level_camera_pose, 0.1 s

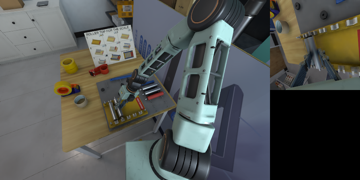R -104 657 355, -46 88 -12, 80 46 37, 29. Camera 734, 0 80 60, 100 0 0
R474664339454588488580546537029

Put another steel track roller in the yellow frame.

R474665339454588488580547537021
